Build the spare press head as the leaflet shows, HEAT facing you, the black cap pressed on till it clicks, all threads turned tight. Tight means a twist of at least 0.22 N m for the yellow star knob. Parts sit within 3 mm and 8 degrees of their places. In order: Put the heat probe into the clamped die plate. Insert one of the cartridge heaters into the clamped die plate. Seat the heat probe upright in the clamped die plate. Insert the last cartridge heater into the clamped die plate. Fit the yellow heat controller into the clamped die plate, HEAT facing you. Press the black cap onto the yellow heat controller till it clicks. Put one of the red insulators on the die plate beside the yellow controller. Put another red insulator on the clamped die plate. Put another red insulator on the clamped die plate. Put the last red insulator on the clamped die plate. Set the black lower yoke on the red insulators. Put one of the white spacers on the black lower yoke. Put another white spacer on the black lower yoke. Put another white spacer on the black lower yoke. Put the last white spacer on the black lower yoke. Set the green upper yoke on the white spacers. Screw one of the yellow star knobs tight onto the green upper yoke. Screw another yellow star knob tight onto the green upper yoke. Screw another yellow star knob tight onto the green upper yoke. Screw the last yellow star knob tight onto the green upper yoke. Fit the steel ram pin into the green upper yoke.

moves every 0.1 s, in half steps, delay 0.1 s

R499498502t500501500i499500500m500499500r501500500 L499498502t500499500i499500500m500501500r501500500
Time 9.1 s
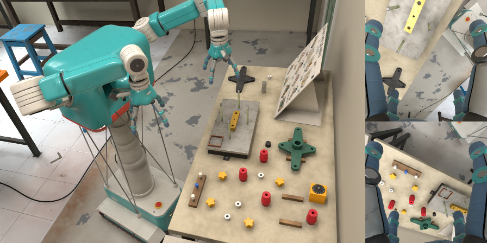C541 R454663450500600500557499582126t500427623i572500623m500572623r428500623e384616428 L517670516501600499442500418126t500573623i573500623m500427623r427500623e511630587

R490506493500498500500t500509500i491500500m500491500r509500500 L496502512500492500500t500491500i491500500m500509500r509500500
R476520479500494500500t500512500i488500500m500488500r512500500 L491508531500480500500t500488500i488500500m500512500r512500500
R456542462500488500500t500511500i489500500m500489500r511500500 L485518556500462500500t500489500i489500500m500511500r511500500
R440560444500482500500t500508499i490500499m500490499r510500499 L479526580500446500500t500492500i489500500m500511500r511500500
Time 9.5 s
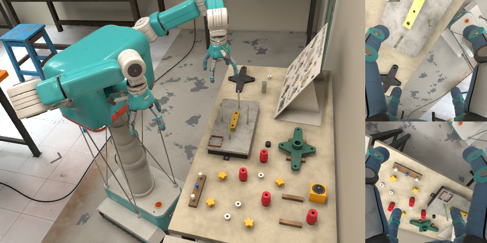C541 R450666447500600501555499584112t500437624i563500624m500563624r437500624e381617426 L516672520501600499451500413113t500563623i563500624m500437624r437500624e511630591

R428572433500478500500t500506500i490500500m500490500r510500500 L477532596500436500500t500494500i496500500m500504500r504500500
R425576427500478500500t500505500i489500500m500489500r511500500 L475534602502432501500t500495500i496500500m500504500r504500500
R423578426500478500500t500506500i488500500m500488500r512500500 L474536603502428501500t500499500i494500500m500506500r506500500
R423578426500478500500t500507500i489500500m500489500r511500500 L474536603502428501500t500488501i473500498m500527498r527500498
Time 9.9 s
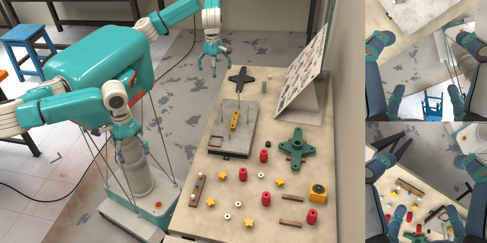C541 R436682432500600501541499591093t500445623i551500623m500551623r449500623e366626418 L511680540500600500496500400099t500555624i557500623m500444624r443500623e512631610

R422578428499478502500t500508500i489500500m500489500r511500500 L475536602502430501500t500499500i499500500m500501500r501500500
R423578429499478502500t500508500i488500500m500488500r512500500 L475536599502432501500t500488499i485500499m500515499r515500499
R426578429500478500500t500508500i488500500m500488500r512500500e433524502 L479528584500442500500t500505499i512500500m500488500r488500500
R426576429500478500500t500508500i488500500m500488500r512500500 L483520562500458500500
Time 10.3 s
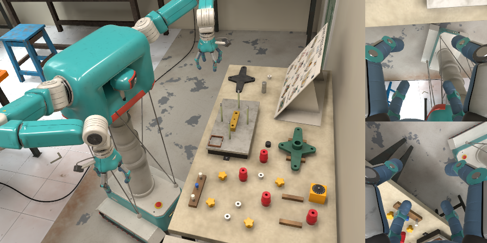C541 R420700416500600501526499597071t500454623i538500624m500538624r462500624e349634415 L506688561500600500545500411078t500548624i543500624m500457624r457500624e507633632

R438562440500480500500t500511500i487500500m500487500r513500500 L491510536502476501500
R454546455500486500500t500512500i494500500m500494500r506500500 L496504515502490501500
R473526472498492499500t500512500i494500500m500494500r506500500
R487510490t500513500i496500500m500496500r504500500 L500498500
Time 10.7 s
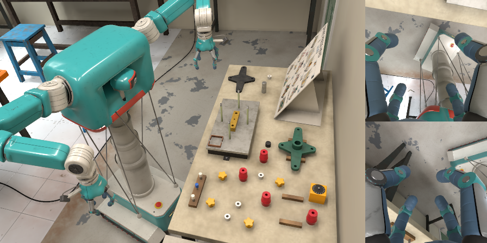C541 R408712404500600501514499599047t500466623i527500624m500527624r473500624e339638416 L505690568500600500559500419094t500554623i553500623m500447623r447500623e502634641

Rt500505498i490500497m500490497r510500497
R499496502499500502500t500515493i474500487m500474487r526500487
Rt500505498i493500497m500493497r507500497
Rt500513496i486500493m500486493r514500493
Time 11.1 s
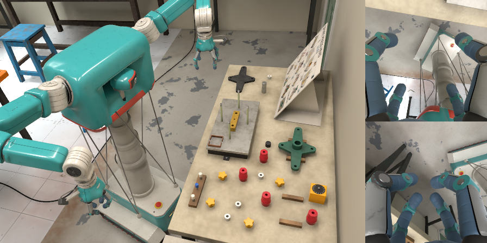C541 R407713403500600500513500599018t500480620i511500618m500511618r489500618e338639417 L505690568500600500559500419095t500554623i554500623m500446623r446500623e502634641

Rt500496504i514500506m500514506r486500506
hold
R500494503 L499494502
hold
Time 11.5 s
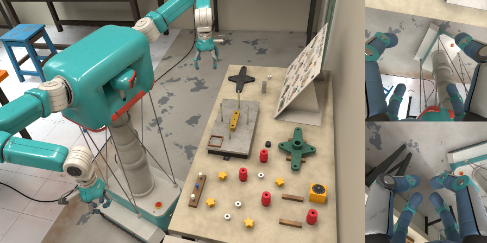C541 R407713403500600500513500599026t500479623i519500622m500519622r481500622e338639416 L505690568500600500559500419095t500554623i554500623m500446623r446500623e502634640

hold
hold
B500500501
B500500508
B500500520
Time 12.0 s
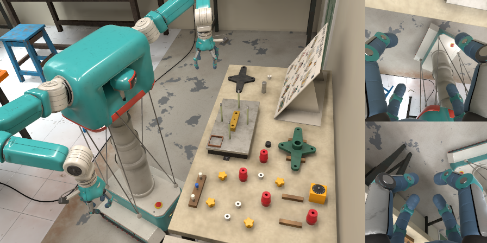C541 R407712404500600500513500599032t500478623i523500623m500523623r477500623e338639417 L505690568500600500559500419095t500554623i554500623m500446623r446500623e502634641

R500498500 B500500534
L498498503 B500501547
R502498501 L500498503 B500502557
R504498501 L502498501500498500500 B500503566
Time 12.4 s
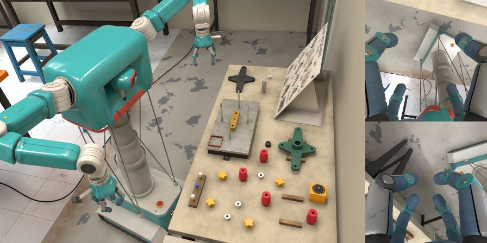C541 R419712405500600500505500600032t500478623i523500623m500523623r477500623e349639412 L502690577500600500565500424095t500554623i554500623m500446623r446500623e494634649

L499498502 B500505572
B500507575
B500509577
R502498501500498500500 B500511574
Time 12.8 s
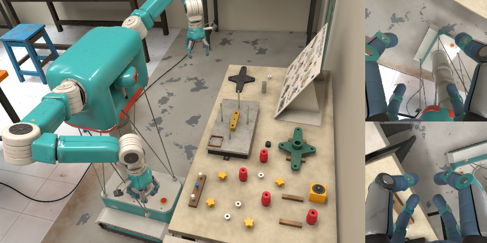C541 R448712412500600500484500599032t500478623i523500623m500523623r477500623e378639405 L494690598500600500580500440095t500554623i554500623m500446623r446500623e471634667

B500513569
L500498500 B500515562
B500517554
R497498500 B500519545
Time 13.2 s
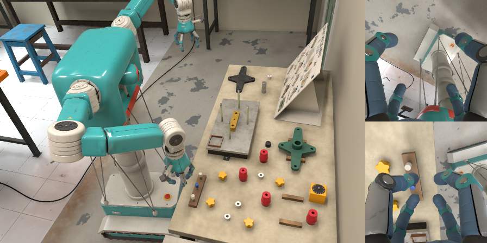C541 R476712426500600500463500593032t500478623i523500623m500523623r477500623e409639404 L483690617500600500590500457095t500554623i554500623m500446623r446500623e445634679

B500521534
R498498499 B501522522
R497498498 L498496499
hold
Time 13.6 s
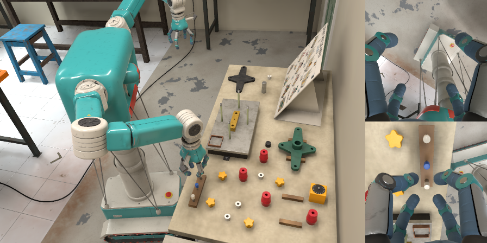C541 R487713433500600500455500589032t500478623i523500623m500523623r477500623e422639405 L476690624500600500594500466095t500554623i554500623m500446623r446500623e433634683

R496496499500502500500
hold
hold
hold
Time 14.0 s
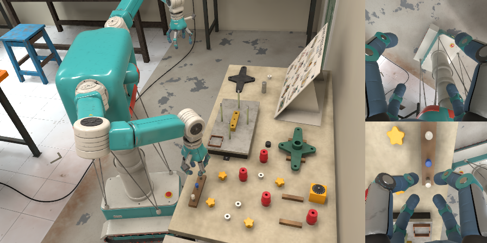C541 R487713434500600500454500589032t500478623i523500623m500523623r477500623e423639405 L475690625500600500594500467095t500554623i554500623m500446623r446500623e431634683

L500498500
L500498500500502500500
hold
hold
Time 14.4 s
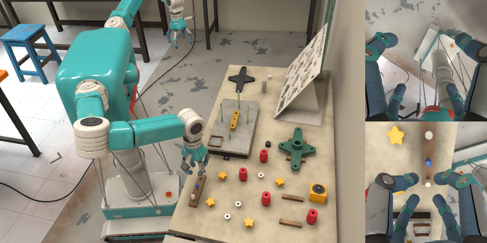C541 R487712434500600500455500589032t500478623i523500623m500523623r477500623e423639405 L475690625500600500594500467095t500554623i554500623m500446623r446500623e431634683

R491518496500486500500 B500500500
R483538489500474500500
R477544487501468498500
R478542483501470498500 L502498497
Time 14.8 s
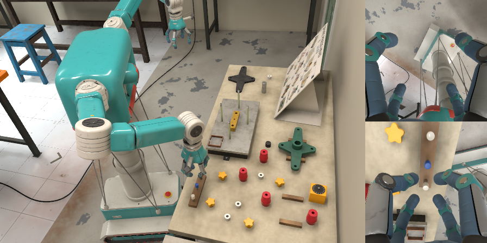C541 R486717434500600500445500584032t500478623i523500623m500523623r477500623e423640405 L473690625500600500594500467095t500554623i554500623m500446623r446500623e429634683

R487528487500482500500 L508500496
R489508494500494500500 L500498497500502500500
R494496501
R500496503 L496496502500500500500
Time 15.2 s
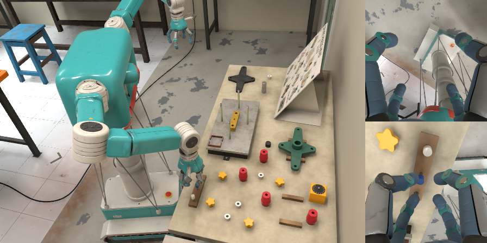C541 R483723430500600500435500576032t500478623i523500623m500523623r477500623e420641404 L475690624500600500594500466095t500554623i554500623m500446623r446500623e431634683

L498498503500498500500
R503498502
R500496503500498500500
hold
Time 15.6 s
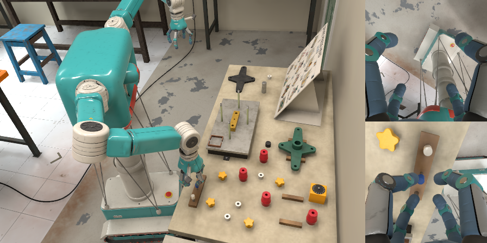C541 R483723431500600500435500576032t500478623i523500623m500523623r477500623e421641404 L475690624500600500594500466095t500554623i554500623m500446623r446500623e431634683

hold
R506510505t500504500i497500500m500497500r503500500
R514522508t500505500i496500500m500496500r504500500
R512532507t500505500
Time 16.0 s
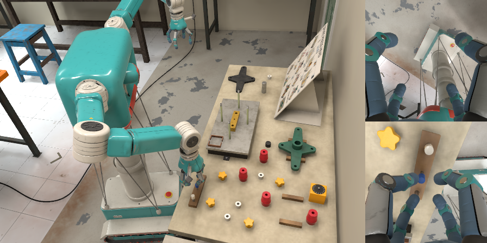C541 R484724431500600500434500575031t500478623i522500623m500522623r478500623e422642404 L475690624500600500594500466095t500554623i554500623m500446623r446500623e431634683

R505534504t500505500i496500500m500496500r504500500
R499530502t500505500i496500500m500496500r504500500
R499522502t500505500i496500500m500496500r504500500
R500514500t500505500i496500500m500496500r504500500
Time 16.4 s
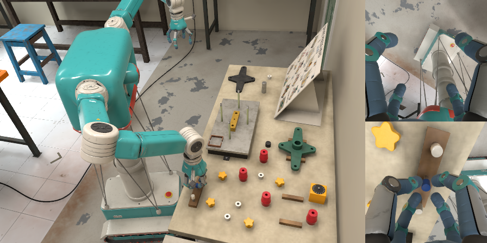C541 R485731432500600500434500575020t500485623i518500623m500518623r482500623e426644405 L475690624500600500594500466095t500554623i554500623m500446623r446500623e431634683

R498508499t500505500i496500500m500496500r504500500
R498502499t500505500i496500500m500496500r504500500
Rt500505500i495500500m500495500r505500500
Rt500500499i495500500m500500499r505500500
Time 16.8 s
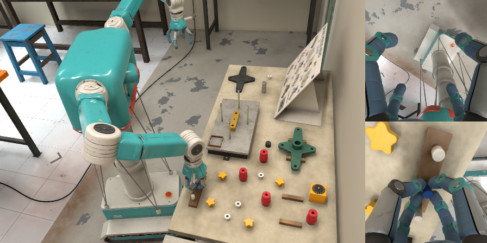C541 R485733432500600500434500576011t500490624i514500623m500514623r486500623e427645405 L475690624500600500594500466095t500554623i554500623m500446623r446500623e431634683

Ri495500500m500500499r505500500
Rt500505497i496500498m500494497r504500498
Rt500510496i491500494m500487495r509500494
Rt500514494i484500490m500482491r516500490
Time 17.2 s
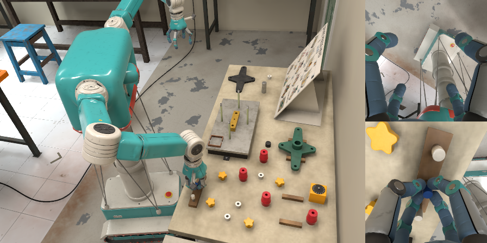C541 R486733432500600500434500576011t500490623i511500624m500515623r489500624e427645405 L475690624500600500594500466095t500554623i554500623m500446623r446500623e431634683

Rt500513493i484500490m500481490r516500490
R499494502
R499482502
R499464502
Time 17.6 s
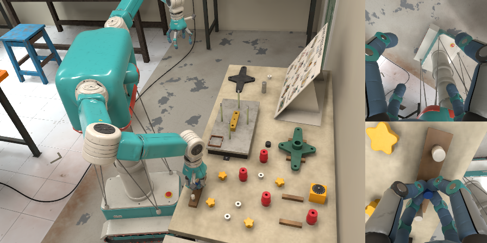C541 R486733432500600500434500576007t500493623i510500623m500513623r490500623e427645405 L475690624500600500594500466095t500554623i554500623m500446623r446500623e431634683

R500438510500490500500
R502420527500478500500
R507420560500468500500e512474511
R511436591500462500500
